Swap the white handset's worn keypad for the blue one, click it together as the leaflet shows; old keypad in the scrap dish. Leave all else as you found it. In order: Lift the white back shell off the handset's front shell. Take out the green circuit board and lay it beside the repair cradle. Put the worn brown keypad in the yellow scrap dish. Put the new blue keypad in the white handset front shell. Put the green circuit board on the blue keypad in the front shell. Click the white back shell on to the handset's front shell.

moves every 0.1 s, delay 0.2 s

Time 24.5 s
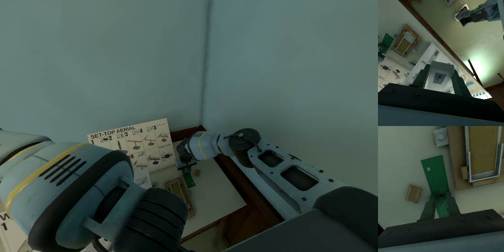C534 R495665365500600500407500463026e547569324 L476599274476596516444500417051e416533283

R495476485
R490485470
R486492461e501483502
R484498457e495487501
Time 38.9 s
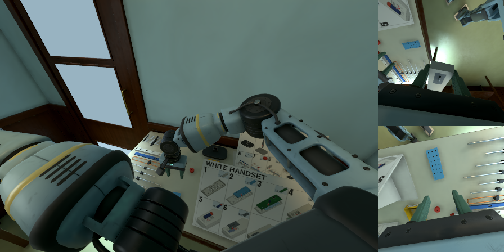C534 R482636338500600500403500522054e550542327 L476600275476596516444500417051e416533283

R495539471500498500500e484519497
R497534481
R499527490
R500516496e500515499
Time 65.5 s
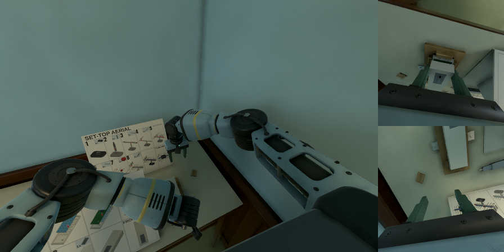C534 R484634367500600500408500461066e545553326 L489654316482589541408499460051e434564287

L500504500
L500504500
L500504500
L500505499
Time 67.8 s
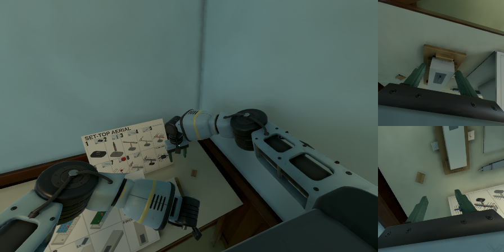C534 R484634367500600500408500461066e545553326 L489656316481589541408499460072e435565287

L505474488
L507463484
L507458484
L506464487
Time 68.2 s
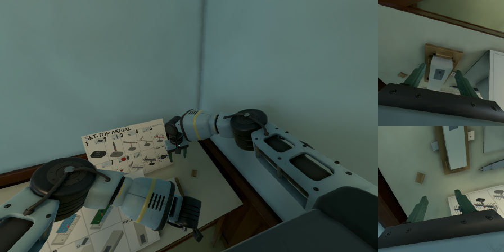C534 R484634367500600500408500461066e545553326 L490651314482589541408499460072e434561287

L504473490
L502486495
L501495499
hold
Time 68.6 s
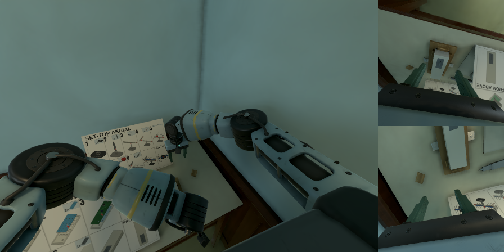C534 R484634367500600500408500461066e545553326 L493635308482589541408500460072e433552288

hold
hold
hold
hold
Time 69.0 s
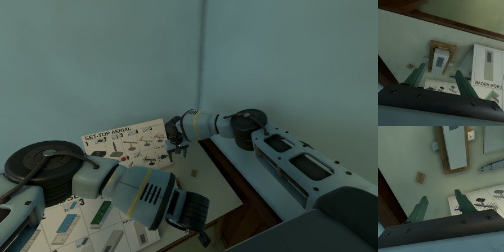C534 R484634367500600500408500461066e545553326 L493634308482589541408499460072e433551288

hold
hold
hold
hold
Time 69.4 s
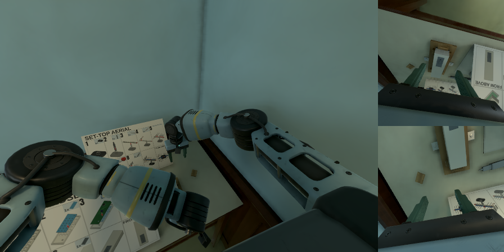C534 R484634367500600500408500461066e545553326 L493634308482589541408499460072e433551288

hold
hold
hold
hold
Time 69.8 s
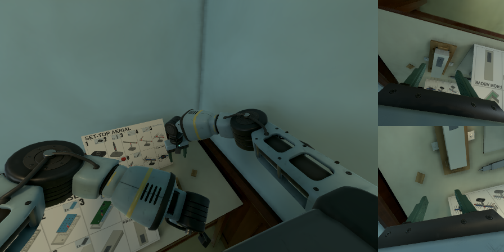C534 R484634367500600500408500461066e545553326 L493634308482589541408499460072e433551288

done
